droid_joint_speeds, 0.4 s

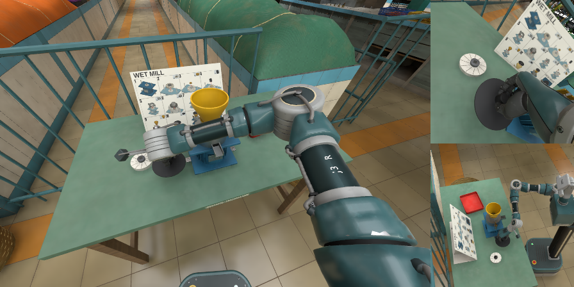R joints 93 8 -105 102 51 -72 91, 499 155 83, 0 0 -100, 97 24 0, 18, tips 15 31 124, 21 64 125, 4 65 126, -12 58 122, -28 60 110. Torso joints 609. Base. Head -3 47. Camera 133 -6 569, 67 -4 -74, -6 -100 0

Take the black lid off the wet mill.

[-0.15, -0.05, -0.17, -0.10, -0.20, 0.12, 0.12, 0.96, 0.000, 0.000, 0.000, 0.000, 0.000, 0.000, 0.000, 0.000, 0.000, 0.000, 0.000, 0.000, 0.000, 0.000, 0.000, -0.008, 0.000, 0.000, 0.000, 0.00, 0.00]
